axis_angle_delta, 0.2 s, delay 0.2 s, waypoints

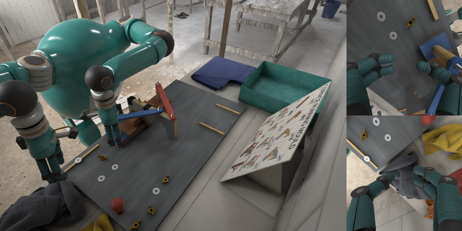R 421 -390 198, -1 -1 -100, 82 -58 0, 34, tips 0 -27 145, 12 25 146, -12 24 146. L 403 -192 131, 0 -1 -100, -80 60 -1, 36, tips 0 29 130, 12 -24 131, -12 -24 131. Base. Camera 871 -473 686, -45 59 -67, 81 59 -2

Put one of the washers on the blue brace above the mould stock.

right gripper: 3.4; thumb: 0.0 0.0 0.0; index: 0.0 0.0 0.0; middle: 0.0 0.0 0.0
left position: 0.8 -2.3 -3.1; rotation: -0.03 -0.26 -0.96 2.6; gripper: 3.3; thumb: 0.0 -0.4 0.0; index: 0.0 0.1 0.0; middle: 0.0 0.1 -0.1
base: 0.0 0.0 0.0
